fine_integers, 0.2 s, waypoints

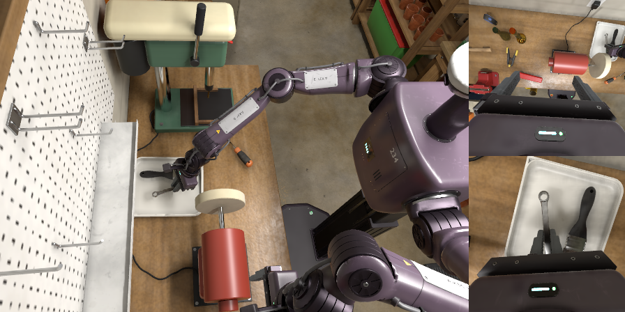R 692 -115 946, 40 12 -91, 30 -95 1, 13. L 512 347 1427, 26 0 -97, 0 -100 0, 110. Camera 639 366 2122, -14 -45 -88, -99 9 11
69239,-11473,94625,-29787,-4560,-6495,1259,51228,34666,142705,-31136,48,-4092,11000

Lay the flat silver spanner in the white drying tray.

69337,-11328,93401,-29787,-4563,-6500,26,51253,34686,142688,-31141,45,-4093,11000
